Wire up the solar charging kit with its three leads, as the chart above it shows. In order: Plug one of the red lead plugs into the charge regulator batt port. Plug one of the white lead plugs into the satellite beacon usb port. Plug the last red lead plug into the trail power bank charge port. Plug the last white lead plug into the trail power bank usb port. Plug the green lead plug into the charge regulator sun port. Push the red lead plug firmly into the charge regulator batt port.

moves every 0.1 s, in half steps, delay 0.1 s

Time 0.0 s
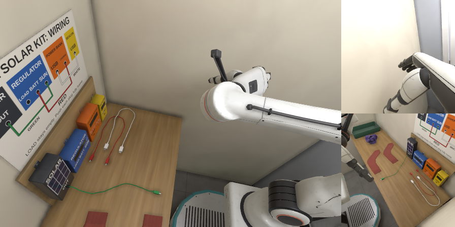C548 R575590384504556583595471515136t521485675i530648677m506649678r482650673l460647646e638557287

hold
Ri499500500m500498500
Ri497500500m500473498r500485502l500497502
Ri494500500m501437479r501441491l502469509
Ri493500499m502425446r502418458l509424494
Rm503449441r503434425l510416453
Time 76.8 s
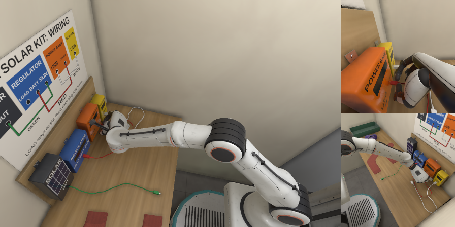C548 R443701392441577522533498594000t518546654i532571656m510564589r485561580l469559572e555597316

hold
hold
R491498501
R496498501t508511497i498490494
R498500501t507510497i497491495
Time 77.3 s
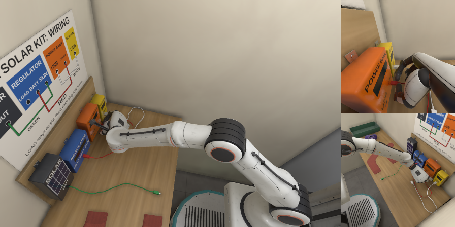C548 R443701392441577522533498595000t518546654i532571657m510564589r485561580l469559572e555597316

R503498501
R504500499t507509497i496492495
R507502500
R507502500
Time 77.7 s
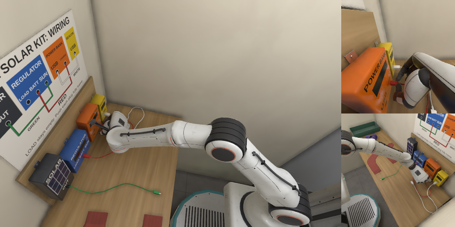C548 R443701392440577522532498595001t519545655i527573658m510564589r485561580l469559572e555596316

Rt504510497
hold
Ri502491494
Rt501509496
R503498501
R506498501
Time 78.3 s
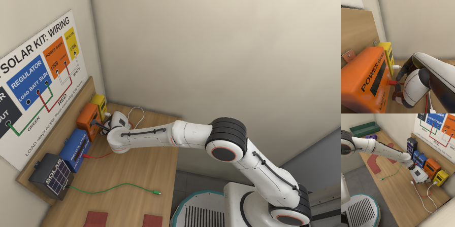C548 R444701392441577522532498595002t521545655i527572657m510564589r485561580l469559572e555596316

R507498500
R507498500
hold
hold
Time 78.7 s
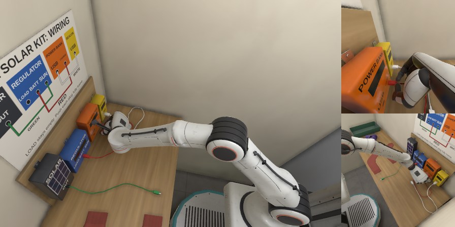C548 R445701392441577522533498594001t521545655i527571656m510564589r485561580l469559572e556595316

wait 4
Rt501507497i501494496
Rt500503499i500498499
Rt500499500i500501500
Rt500498500
Rt500497500i500502501
Rt501496500i499508501m500498504r500499502l501498503
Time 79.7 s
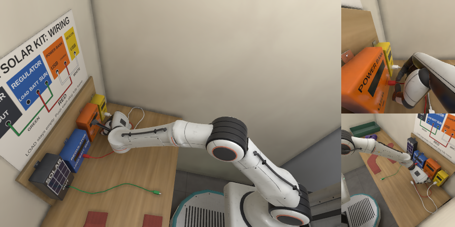C548 R445701392441577522533498594002t521544655i527572656m510564589r485561580l469559572e556595316

Rt502496500i498514500m500499506r501495505l500499505
Rt502499500m500497507r500498508l501496505
Rt502502500m499500509r500499505l501498506
Rt502504500m499500509r500500503l500500504
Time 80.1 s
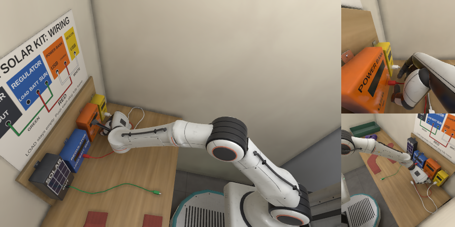C548 R445701392441577522533498594011t523541655i525585656m510561596r486557587l469556578e556595316

R503496498t501505500m499501507r500500503l501501504
R508490497r500500503
R513482498m500500502r500500503l501500502
R518478498t500502499r500500503l500499502
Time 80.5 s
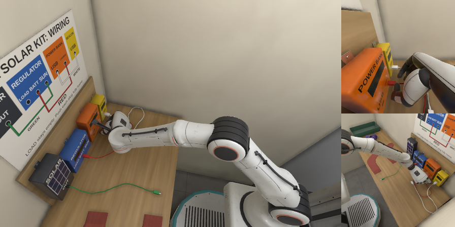C548 R446700391441577522533498594007t524545655i525587657m509561604r486557591l470556583e556595316

R519476497r500500503
R527474497499502498500m500501501
R536472496499500498500t500497500i500502500l501500500
R538476497493488497500t500494500i499505500
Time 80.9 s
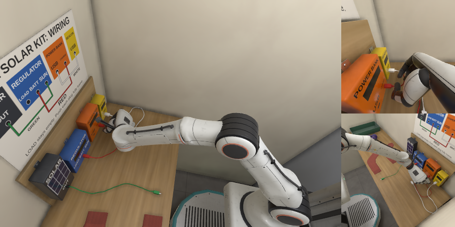C548 R451695391441578523533498594006t524547654i525587657m509561605r486557594l469555584e560589315

R540480500486474497500
R535488503483462499500
R530494502481454503500
R525500502483452506500
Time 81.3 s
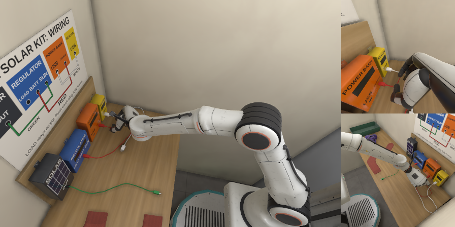C548 R458692390439579502512507599014t524541654i524592657m509562606r486557594l470556584e570580318

R523502502485450510500
R522504500488450510500
R523506499490450511500
R521510496493450514500
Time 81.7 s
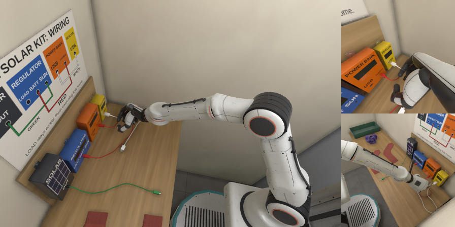C548 R463692388440574471475516595014t524541654i524592657m509562606r486557594l470556584e578578326

R521512496496450517500
R518512495500448519500
R520512494504450517500
R521512491507452515500
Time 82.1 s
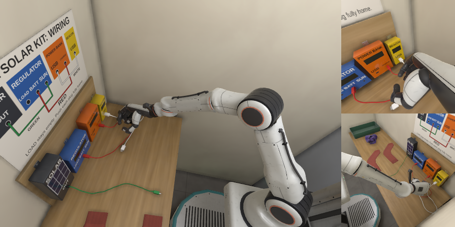C548 R467695386448568449439512578014t524541654i524592657m509562606r486557594l470556584e580583337

R520512490510452515500
R518514488515452512500
R520514487518452510500
R521512484522454505500
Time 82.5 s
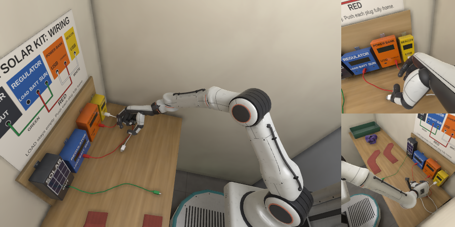C548 R472698383463570439414499552014t524541654i524592657m509562606r486557594l470556584e579591346

R522514483523460499500
R524514478522466493500
R527518475520474490500
R526520481511486491500
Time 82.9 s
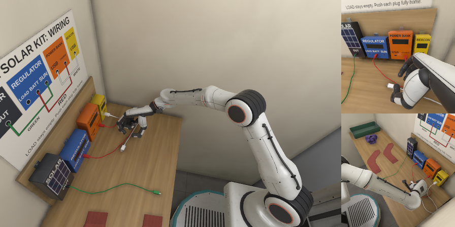C548 R478703379482581444403495524014t524541654i524592657m509562606r486557594l470556584e578595348

R523522485503494493500
R515514490
R504502495499500498500
hold
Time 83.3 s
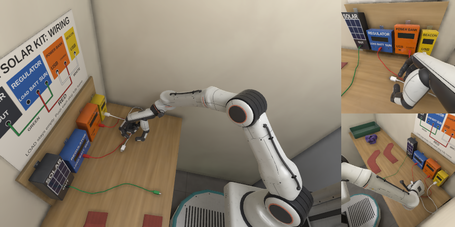C548 R482707377487583446402498520014t524541654i524592657m509562606r486557594l470556584e578594347

hold
R495504492
R484508487
R476516482
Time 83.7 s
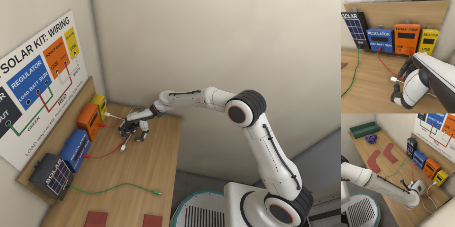C548 R481707376488583445402499520014t524541654i524592657m509562606r486557594l470556584e577594347

R474520481
R474526481
R476528485
R481530486
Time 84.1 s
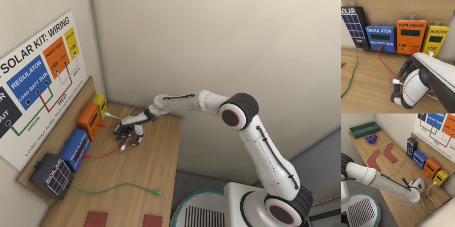C548 R475713372488583445402499520014t524541654i524592657m509562606r486557594l470556584e573598347

R487526492
R494522494
R498518497
R501510497
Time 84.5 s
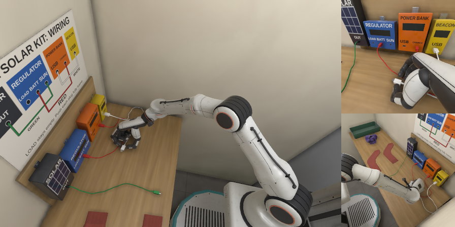C548 R472719371488583445402499520014t524541654i524592657m509562606r486557594l470556584e570603347

R503504498
R512502497501498502500
R517500496
R518498498500496500500
